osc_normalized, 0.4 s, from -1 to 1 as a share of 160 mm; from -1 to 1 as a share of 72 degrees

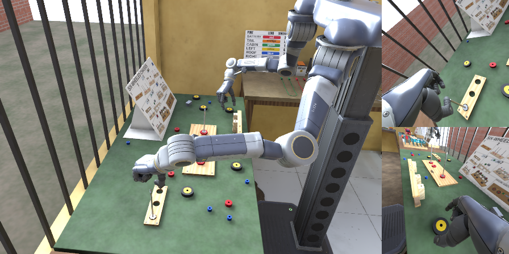R 344 -364 36, -28 31 -91, 70 71 3, 47, tips 15 4 125, 15 89 125, 6 44 74, -10 40 66, -22 39 60. L 603 412 157, 8 -6 -100, -86 51 -10, 12, tips 17 -28 106, 17 -67 108, 6 -43 74, -10 -40 66, -21 -39 60. Base. Camera 424 1051 776, 8 -84 -53, -99 -10 1

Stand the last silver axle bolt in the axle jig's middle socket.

[0.000, 0.002, 0.001, 0.000, 0.000, 0.000, 0.02, 0.000, 0.000, 0.000, 0.000, 0.000, 0.000, 0.000, 0.000, 0.000, 0.000, 0.000, 0.000, 0.000, 0.000, 0.000, 0.031, 0.069, -0.105, 0.005, -0.004, 0.008, 0.74, 0.000, 0.000, 0.000, 0.000, 0.000, 0.000, 0.000, 0.000, 0.000, 0.000, 0.000, 0.000, 0.000, 0.000, 0.000, 0.000, 0.000, 0.000]
